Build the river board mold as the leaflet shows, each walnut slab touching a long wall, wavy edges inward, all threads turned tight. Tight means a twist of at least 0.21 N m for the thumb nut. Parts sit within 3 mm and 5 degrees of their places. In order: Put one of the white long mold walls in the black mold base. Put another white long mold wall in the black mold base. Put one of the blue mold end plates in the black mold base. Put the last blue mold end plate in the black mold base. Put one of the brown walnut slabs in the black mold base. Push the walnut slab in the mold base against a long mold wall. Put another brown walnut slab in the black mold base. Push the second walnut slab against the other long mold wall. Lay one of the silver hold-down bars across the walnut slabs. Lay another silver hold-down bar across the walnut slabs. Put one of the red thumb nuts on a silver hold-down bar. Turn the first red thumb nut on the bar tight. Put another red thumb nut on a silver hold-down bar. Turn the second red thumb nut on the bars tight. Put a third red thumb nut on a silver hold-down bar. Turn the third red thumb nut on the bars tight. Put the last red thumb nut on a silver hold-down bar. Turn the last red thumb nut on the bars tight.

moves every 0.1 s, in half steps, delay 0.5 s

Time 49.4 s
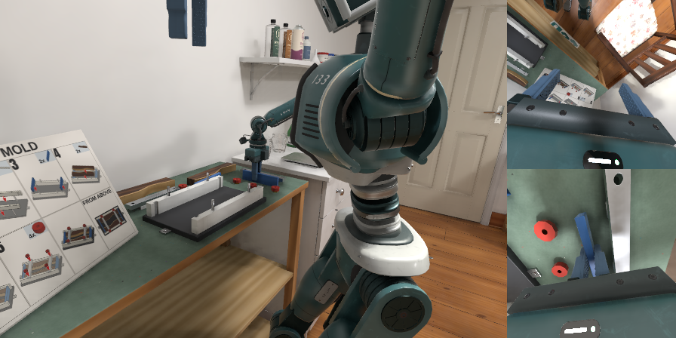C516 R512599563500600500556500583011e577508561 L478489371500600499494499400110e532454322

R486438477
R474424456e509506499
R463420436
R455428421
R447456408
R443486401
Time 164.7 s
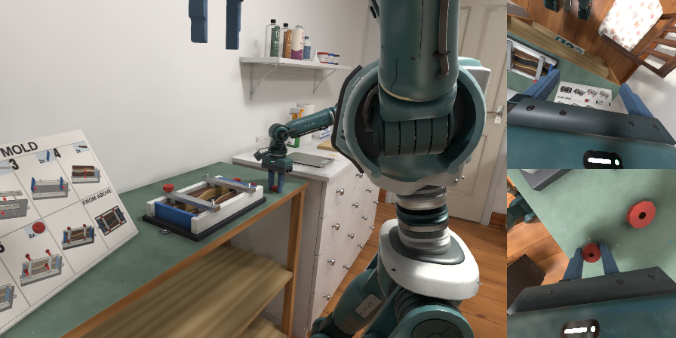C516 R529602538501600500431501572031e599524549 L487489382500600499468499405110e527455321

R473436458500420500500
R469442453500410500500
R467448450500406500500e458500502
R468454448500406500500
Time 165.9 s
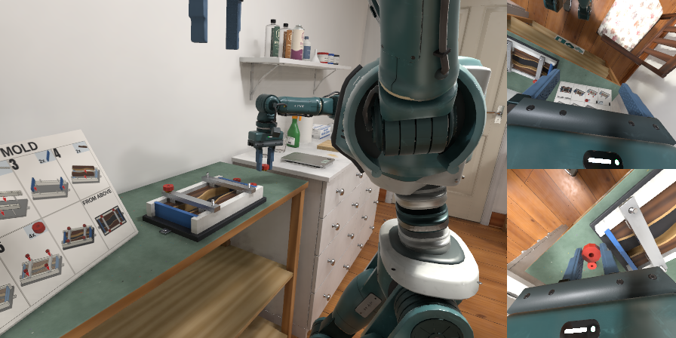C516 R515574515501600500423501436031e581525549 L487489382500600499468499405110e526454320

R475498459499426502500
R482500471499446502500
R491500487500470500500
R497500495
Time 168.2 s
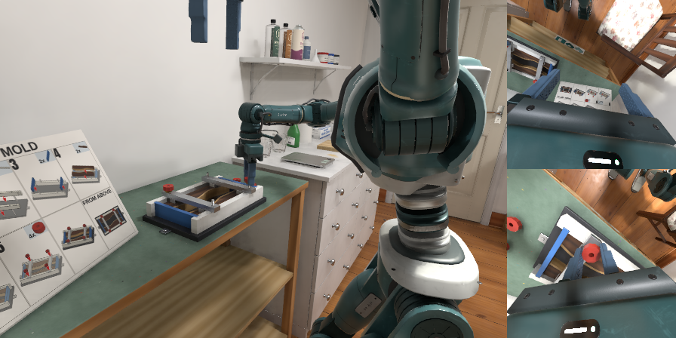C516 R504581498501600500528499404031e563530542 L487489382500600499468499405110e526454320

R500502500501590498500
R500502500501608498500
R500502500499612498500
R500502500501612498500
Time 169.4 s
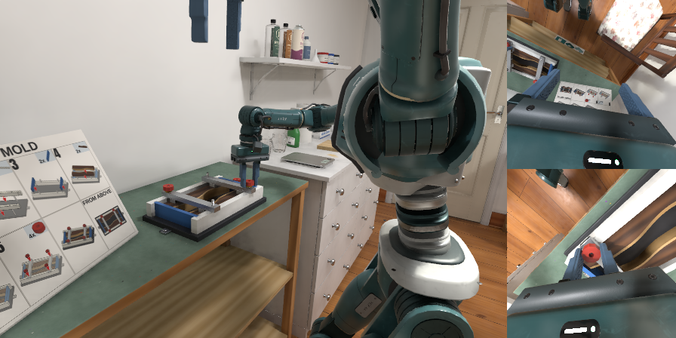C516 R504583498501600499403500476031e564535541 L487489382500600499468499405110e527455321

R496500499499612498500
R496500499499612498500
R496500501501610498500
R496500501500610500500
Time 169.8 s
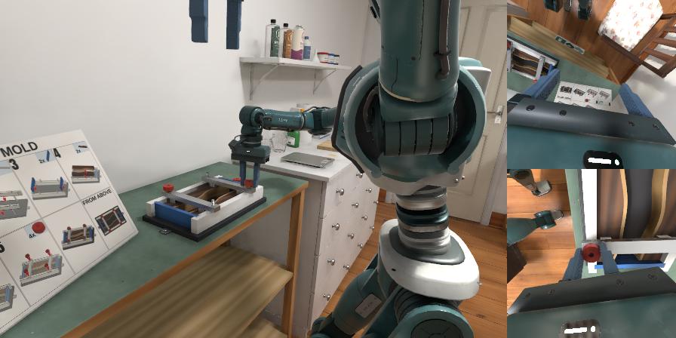C516 R504583498500600499413501549031e564537541 L487489382500600499468499405110e527455321

R496500501500612500500
R496500501500612500500e499508496
R496500501500612500500
R495500503501612498500e499504498
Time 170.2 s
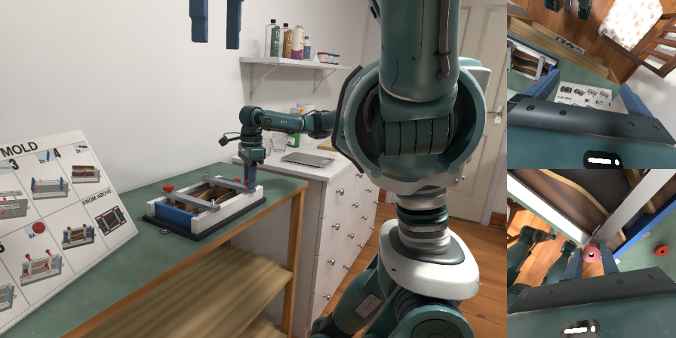C516 R504584498501600499489501599031e564541539 L487489382500600499468499405110e527455321

R497500503501612498500e498496501
R497500503501612498500
R497498503501612498500e498500499
R497498503501612498500e496494501
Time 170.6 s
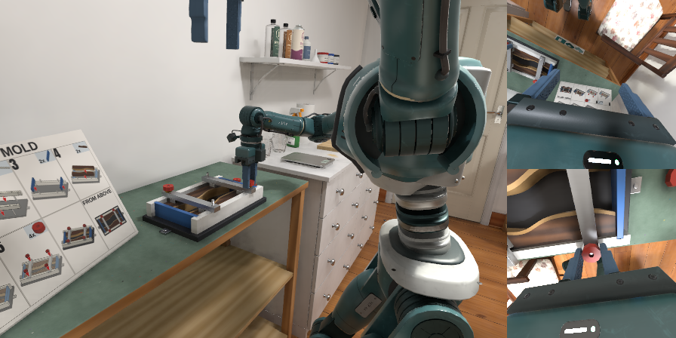C516 R504584498500600499559500580031e565543538 L487489382500600499468499405110e527455321

R498498501501604496500
R499498502501566498500
hold
hold
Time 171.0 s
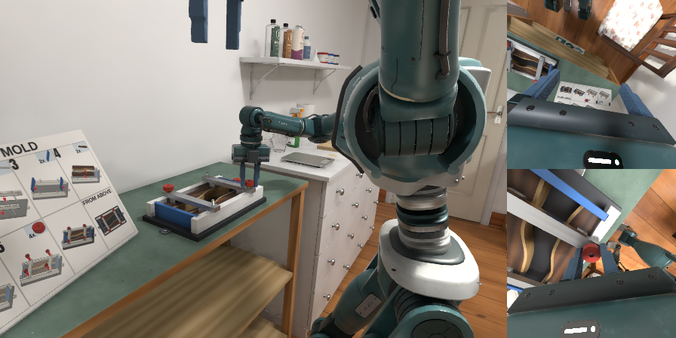C516 R504584497500600499600500509031e565544538 L487489382500600499468499405110e527455321

hold
R499498502501496498511
R499498502501486498500
R500498500498452499500
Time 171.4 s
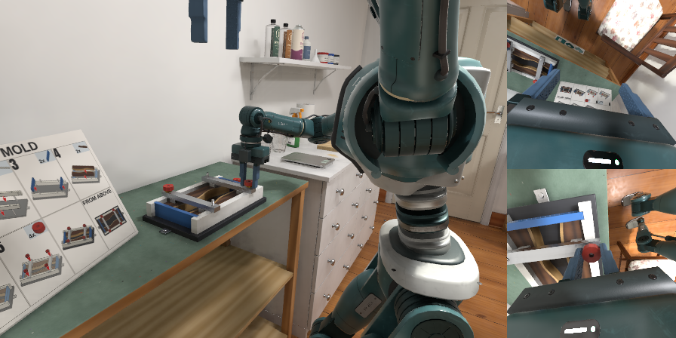C516 R504584498500600500587500450031e565544538 L487489382500600499468499405110e527455321

R500500500498416501500
R500498500499396502500
R501498498499390502500
R501498498499388502500
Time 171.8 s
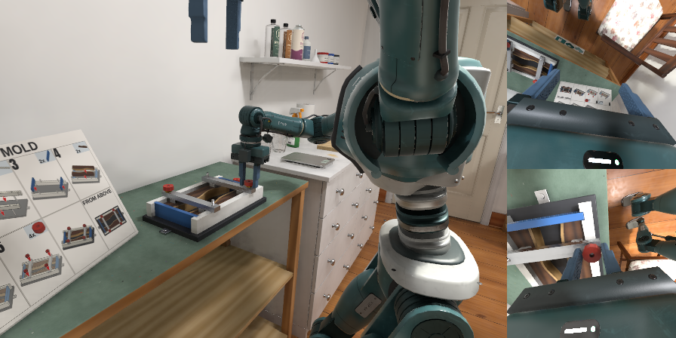C516 R504583498501600500588499452039e565544538 L487489382500600499468499405110e527455321

R500500500499388502500
R500500500499390502500
R500500500499390502500
R500500500500388500500
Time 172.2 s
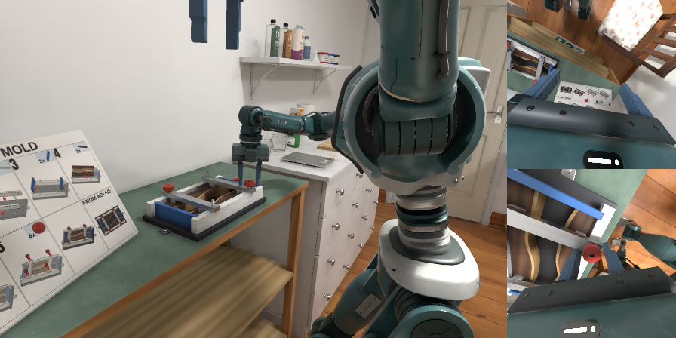C516 R504583498501600499599499514042e564542539 L487489382500600499468499405110e527455321

R500500500499388502500
R500500500499388502500
R500500500499388502500
R500500500499388502500
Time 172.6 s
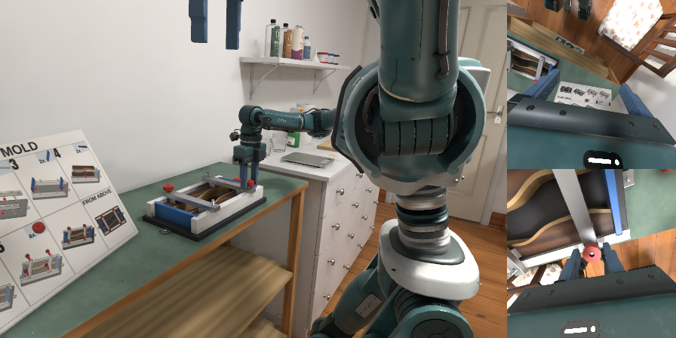C516 R504583498501600499545501589042e564538540 L487489382500600499468499405110e527455321

R500500500499390502500
R500500500499388502500
R500500500499388502500
R500500500500390500500
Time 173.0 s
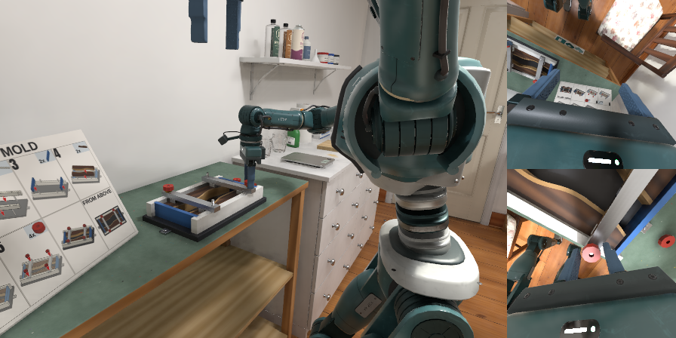C516 R504583498501600499462501593042e564535541 L487489382500600499468499405110e527455321

R500500500500388500500
R500500500499388502500
R500500500499388502500
R500500500499390502500
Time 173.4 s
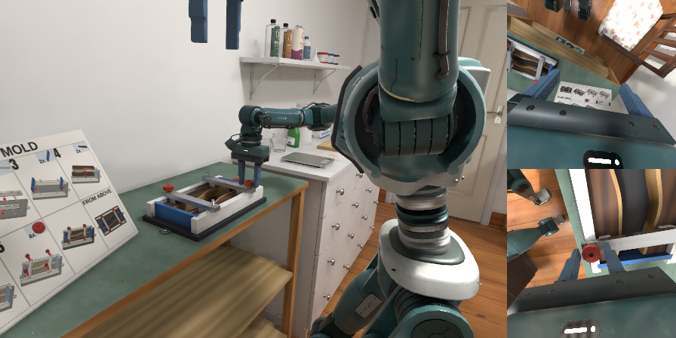C516 R504583498501600499406501533042e564533542 L487489382500600499468499405110e527455321

R500500500500388500500
R500500500500388500500
R500500500499398502481
R500500500499440502500
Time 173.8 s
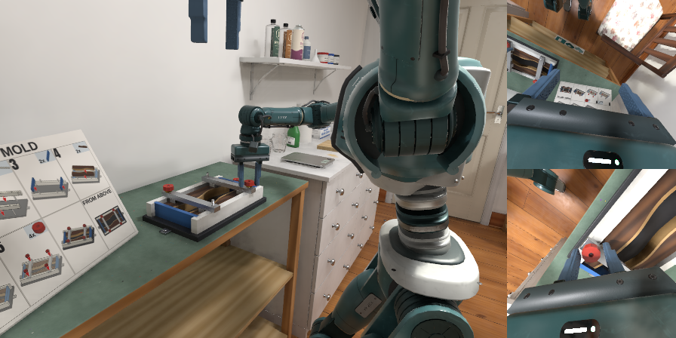C516 R504583498501600499413500451042e563531542 L487489382500600499468499405110e527455321

R500500500500490500500
R500500500501544498500e496496499
R500500500501586498500
R500500500501606498500
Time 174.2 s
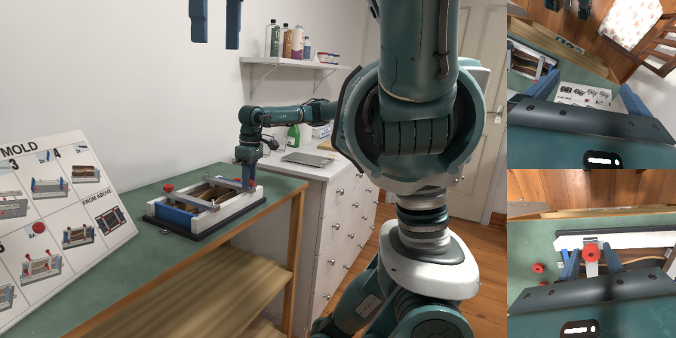C516 R504583498501600499477499403036e563529543 L487489382500600499468499405110e527455321

R500500500501612498490
R500500500501614498500
R500500500501614498500
R500498500501612498500
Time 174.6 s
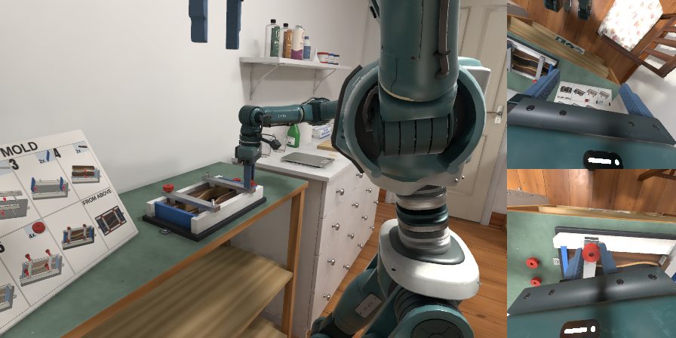C516 R504583498501600499462500407029e563529543 L487489382500600499468499405110e527454321

R500498500499612496500
R498498499499612496500
R498498499499612498500
R498498499499614498500
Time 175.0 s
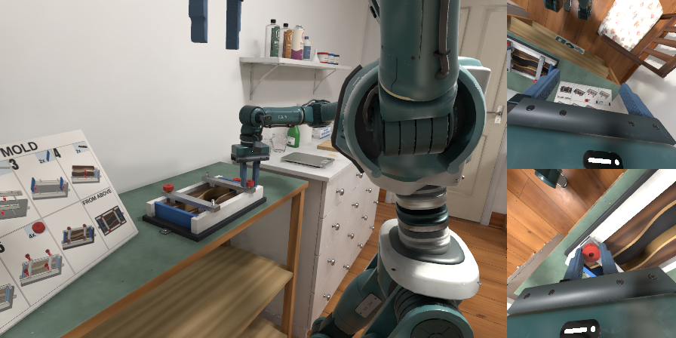C516 R504583498500600499402500478029e564532542 L487489382500600499468499405110e526454321

R498498499499614498500
R498498499499612498500e499506498
R498498499499614498500
R498498499499614498500
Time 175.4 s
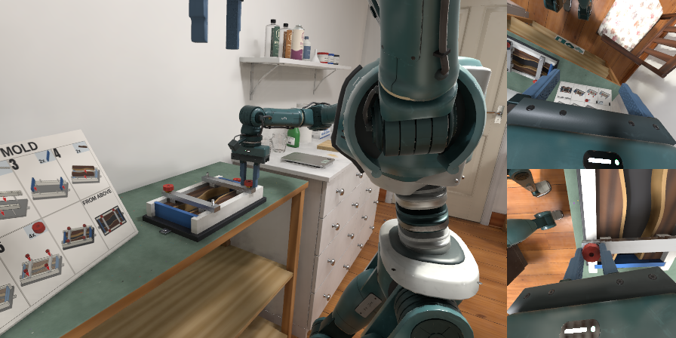C516 R504583498500600500413500550029e564533542 L487489382500600499468499405110e526454321

R498498499499614498500
R498498499501612498500
R498498499501612498500
R498498499501614498500
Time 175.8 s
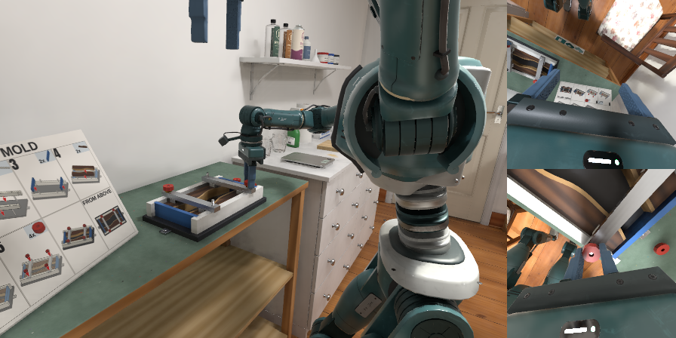C516 R504583498501600500492500600029e564536541 L487489382500600499468499405110e527454321

R498498499501614498500
R498498499499612498500e497508495
R498498499499614498500
R498498499499614496500
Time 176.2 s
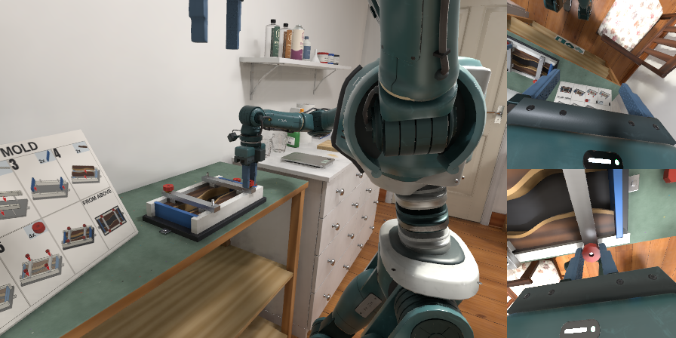C516 R504583498501600499563500578029e564538540 L487489382500600499468499405110e527454321

R498498499499604496500
R498498499499564498500
R498498499499522498500
hold
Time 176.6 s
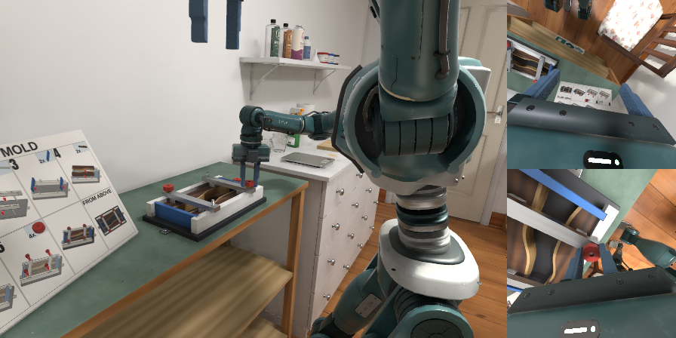C516 R504583498500600499600500492029e565542539 L487489382500600499468499405110e527454321

hold
R498498499498496499513
R498498499498486499500
R500498500498452499500
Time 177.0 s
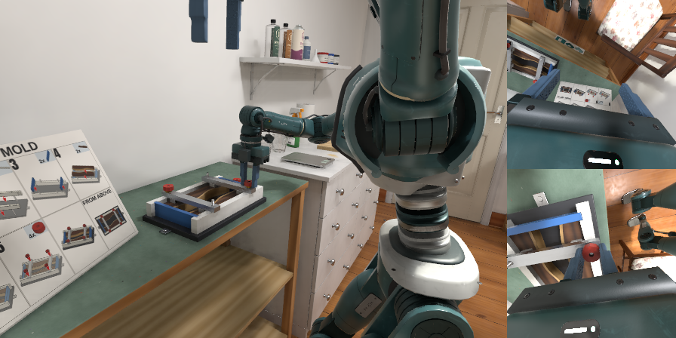C516 R504583498500600500584500445029e565544538 L487489382500600499468499405110e527454321

R502500501500416500500
R501502502500396500500
R500502500500390500500
R500500500499390502500
